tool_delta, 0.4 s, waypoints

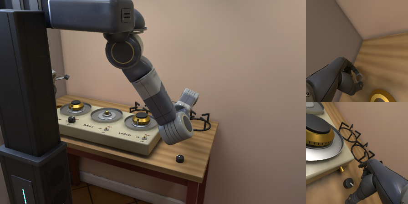R 142 576 1096, 0 100 0, -15 0 99, 72, tips 15 -12 123, 15 106 124, 7 44 74, -10 40 66, -21 39 60. L -625 585 1445, 0 100 0, 43 0 -90, 13, tips 15 -26 124, 15 -65 125, 6 -44 69, -10 -40 61, -21 -40 55. Base. Camera 637, 1 37 93, 100 -3 0

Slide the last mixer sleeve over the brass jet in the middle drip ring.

R500500500500500500499t500500500i500500500m500500500r500500500l500500499 L536563445500501526487t500490498i501510498m500500495r500499495l500499497 B500500500
